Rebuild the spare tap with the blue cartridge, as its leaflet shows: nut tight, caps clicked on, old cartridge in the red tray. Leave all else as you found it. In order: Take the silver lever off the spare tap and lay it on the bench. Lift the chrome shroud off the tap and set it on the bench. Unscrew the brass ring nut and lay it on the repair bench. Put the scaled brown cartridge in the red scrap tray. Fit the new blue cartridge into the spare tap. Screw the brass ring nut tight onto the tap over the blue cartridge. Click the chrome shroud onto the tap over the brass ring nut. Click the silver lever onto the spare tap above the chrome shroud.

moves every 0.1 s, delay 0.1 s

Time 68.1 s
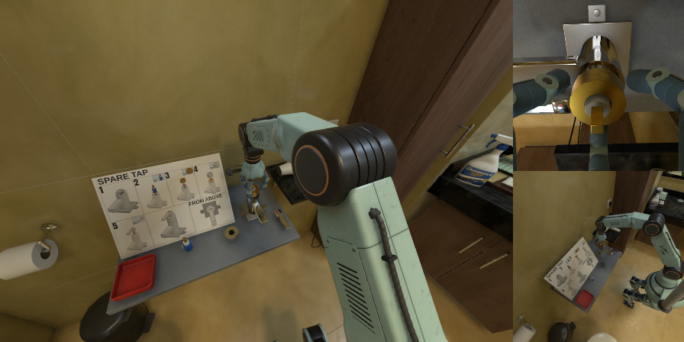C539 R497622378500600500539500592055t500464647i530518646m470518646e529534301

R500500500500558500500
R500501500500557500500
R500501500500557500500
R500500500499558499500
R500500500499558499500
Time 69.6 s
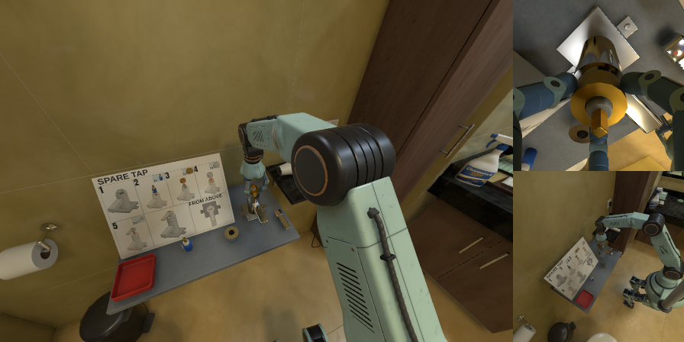C539 R497622378500600500563500423042t500471647i525514647m474515646e529534301

R500500500500496500500t500531484i465479476m535480477
R500500500500476500500t500527486i468481479m532481480
R500499499500454500500t500526488i470482482m530482482
R500499499500444501500t500525488i471482482
R500499499500442501500
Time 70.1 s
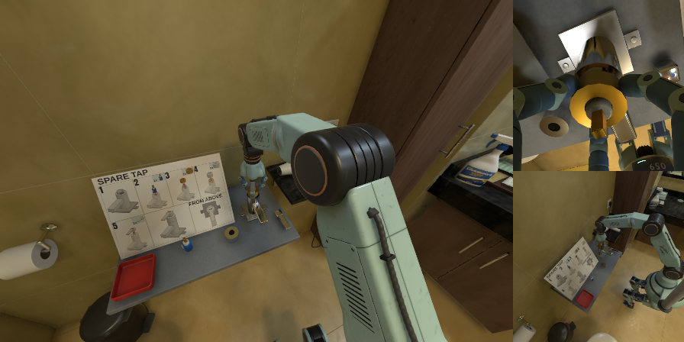C539 R497622377500600500595500470040t500473646i523514646m475515646e529534301

R500499499500442500500
R501499499500442500500
R501499500500442501500
R501499500500442501500
R501499500500441500500
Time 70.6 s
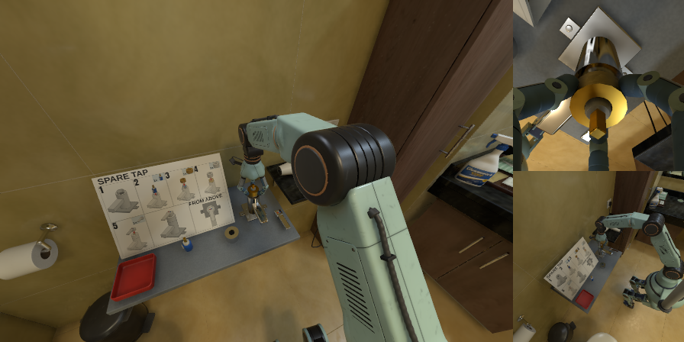C539 R497622377500600500571500571040t500473646i523514646m475515646e529534301

R501499500500442500500
R501499500500442500500
R501499500500441501500
R501499500500441501500
R501499501500442500500
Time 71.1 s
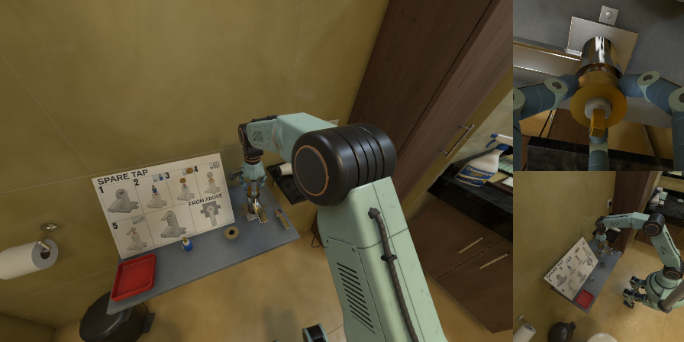C539 R497622377500600500469500595040t500473646i524514646m475515646e529534301

R501499501500442500500
R500499501500442500500
R500499501500441500500m530481482
R500499501500442500500
R500499501500441501500
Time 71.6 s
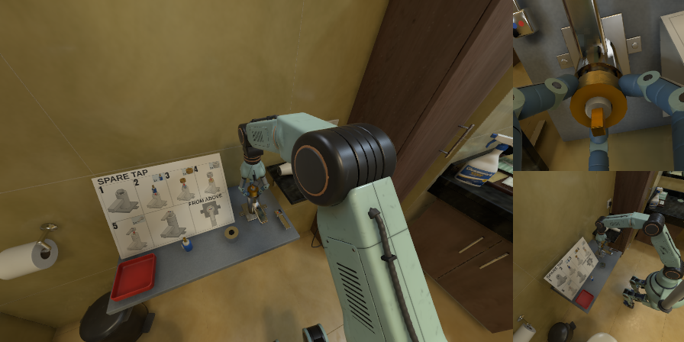C539 R497622377500600500401500517040t500473646i524514646m475515646e529534301

R500499501500441501500
R500498501500441500500
R500498501500442500500
R499497500500442500500
R499497500500441500500
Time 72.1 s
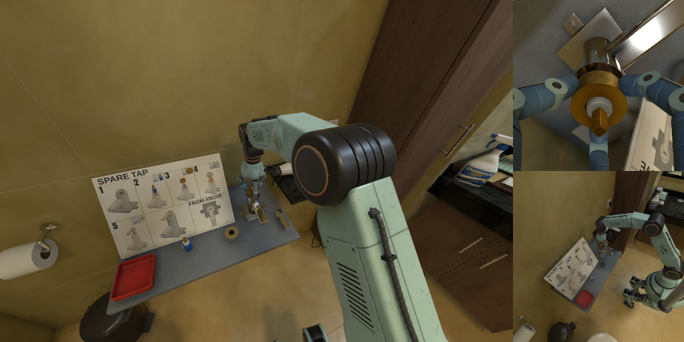C539 R497622377500600500441500419040t500473646i524514646m475515646e529534301

R499496500500442501500
R500496500500446501500
R500496500500466500500
hold
hold
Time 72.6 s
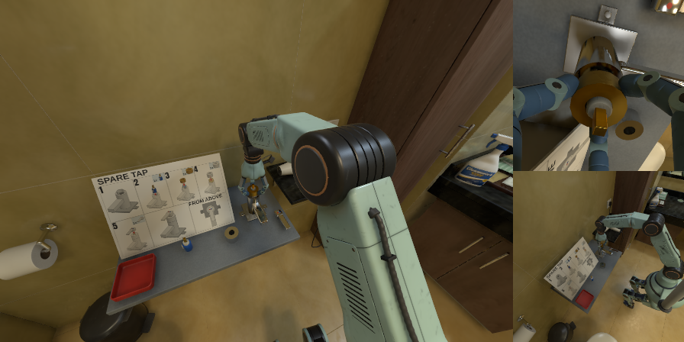C539 R497622377500600500511500401040t500473646i523514646m475515646e529534301

hold
Rt500513495i484490493m516489493
Rt500501500i499500500m501500500
Rt500498500i502501500m498501500
R500497499500504500500t500496500i503502500m497502500
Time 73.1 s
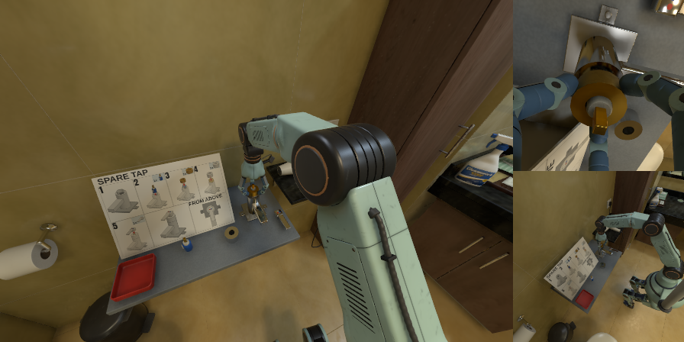C539 R497621378500600500511500401044t500471647i525515647m473516647e529534301

R500499499500522500500t500494500i505502500m495502500
R500501500500541500500t500494500i505503500
R500502500500550500500t500496500i504502500m498501500
R500502500500551500500i502501500
R500501500500552499500
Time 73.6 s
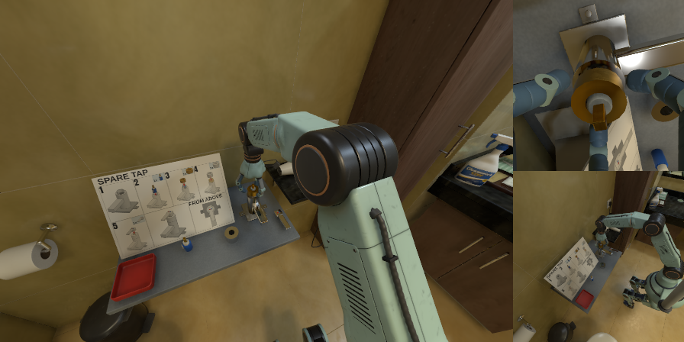C539 R497621378500600500443500418055t500464646i531518647m469518646e529534301

R500501500499551499500
R500501500500551500500
R500501500500551500500
R500500500500551500500
R500501500500552500500
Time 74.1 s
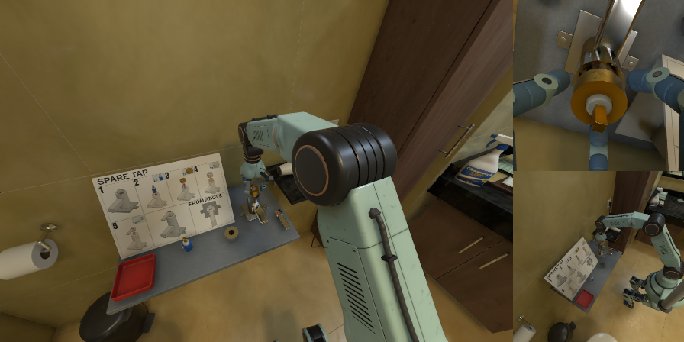C539 R497622378500600500400500500055t500464646i531518647m470518646e529534301

R500501500500552500500
R500500500500548500500t500505500i496497500m504498500
R500500500500530500500
R500500500500510500500i496497500m504498500
Rt500505500i496498500m504497500
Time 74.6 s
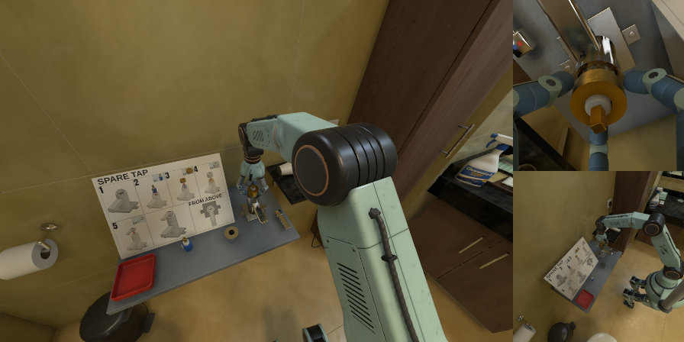C539 R497622378500600500421500561047t500469646i527515647m473516646e529534301

Ri496498500m504497500
Rt500513495i483490493m516490493
Rt500526487i467481480m532482480
Rt500533482i461477471m538478472
R500500500500497500500t500530484i464479474m536479475
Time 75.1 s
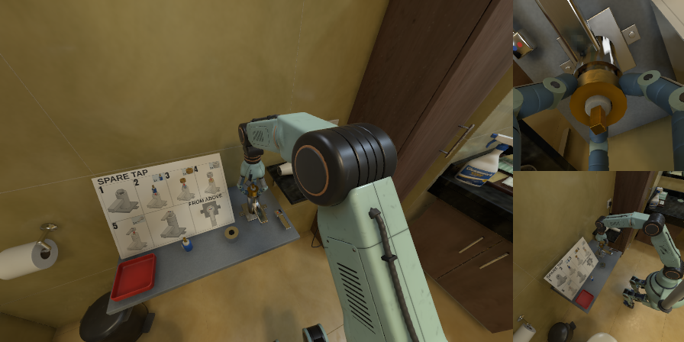C539 R497622377500600500421500561040t500472646i524514646m476514646e529534301

R500499500500479500500t500529485i465479475m535479476
R500499500500459500500i465480476
R500499500500450500500i465479476
R500499500500449500500
R500499500500448500500
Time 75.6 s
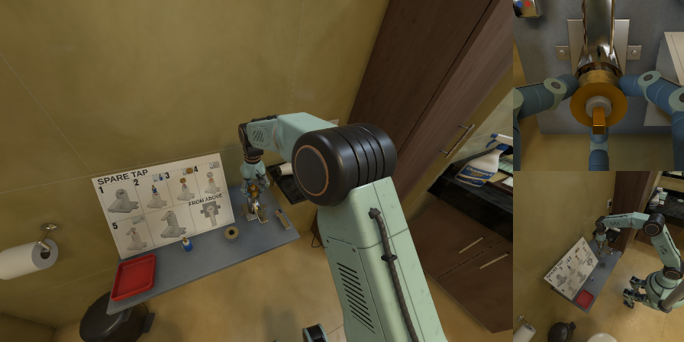C539 R497622377500600500400500496039t500472645i524514646m476514646e529534301

R500499500500448500500
R500499500500448500500
R500498500500448500500
R500497500500449501500
R500497500500448501500
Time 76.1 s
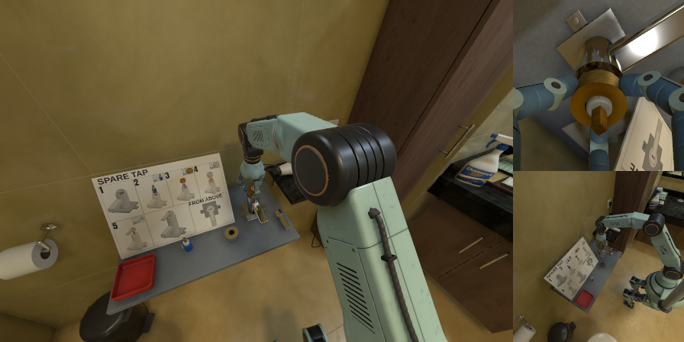C539 R497622377500600500447500415039t500472645i524514646m476514646e529534301

R500497500500448500500
R500498500500451500500
R500499500500471500500
R500499500500489500500
hold
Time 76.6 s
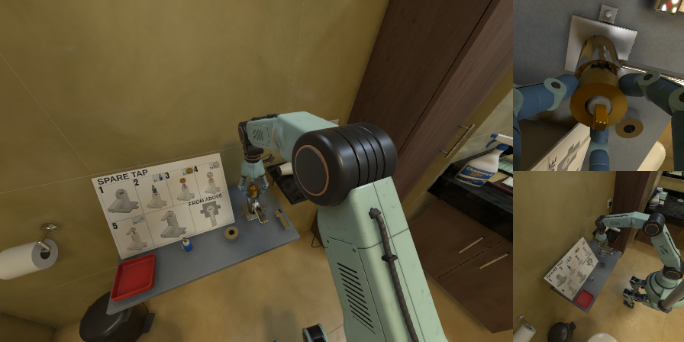C539 R497621377500600500511500401039t500472645i524514646m476515646e529534301

hold
R500483500
R500467499
R500464492
R499472482
